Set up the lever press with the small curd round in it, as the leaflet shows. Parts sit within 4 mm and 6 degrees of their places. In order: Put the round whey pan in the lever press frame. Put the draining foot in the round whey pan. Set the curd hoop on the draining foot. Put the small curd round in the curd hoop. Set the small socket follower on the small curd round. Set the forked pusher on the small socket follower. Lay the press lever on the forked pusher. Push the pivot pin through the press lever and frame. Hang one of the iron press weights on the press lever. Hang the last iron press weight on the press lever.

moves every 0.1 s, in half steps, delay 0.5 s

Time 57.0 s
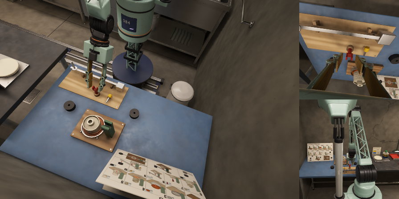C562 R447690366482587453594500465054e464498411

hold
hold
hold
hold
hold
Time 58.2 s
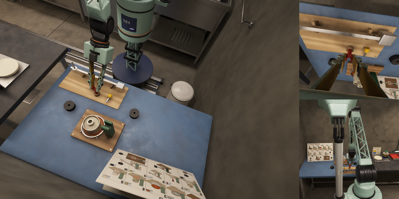C562 R447691366482587453594500465027e463499410

R498468455499462498500
R497474459498466499500
R498476465498468499500
R499480467498468499500
R499482469499470498500
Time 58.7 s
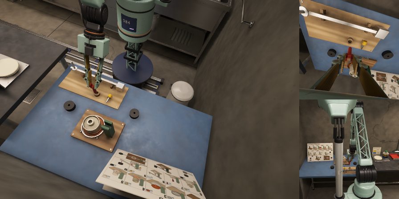C562 R448675361490587451598501481027e462486423

R501482468499472498500
R501484468499472498500
R502482470498472499500
R502482470498472499500
R501480468498470501500
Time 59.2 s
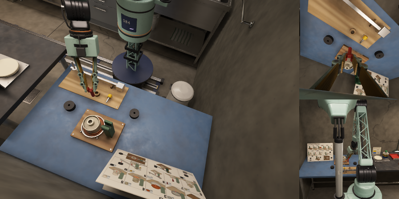C562 R447668351505587451599501512027e456483428

R501478466498468501500
R502478464500464500500
R502476456499460498500
R504476447499454498500
R503476437498448499500
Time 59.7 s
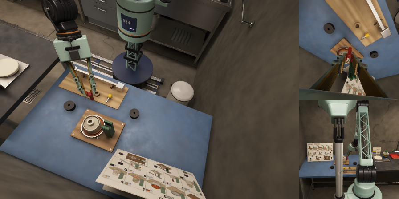C562 R448664343518587453593500536027e452484429

R504482426498442499500
R504494420498444499500
R505510424498450499500
R506524440495464497500
R504532463493480498500
